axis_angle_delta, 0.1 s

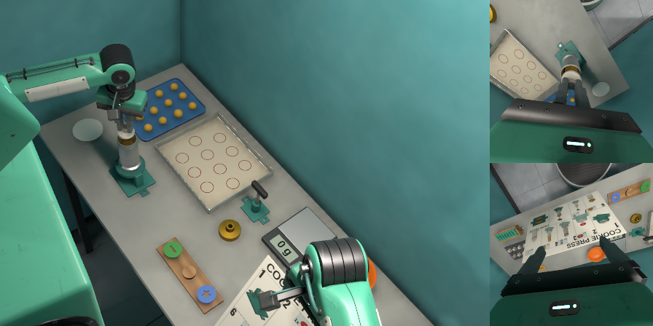R 459 -200 397, 0 0 -100, 0 100 0, 110. L 384 467 221, -1 0 -100, -76 65 0, 15. Base. Camera 131 -398 1281, 35 48 -80, 87 -48 9

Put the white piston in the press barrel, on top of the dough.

right position: 0.0 0.0 0.0
left position: 0.0 -0.2 -0.5; gripper: 0.1
base: 0.0 0.0 0.0
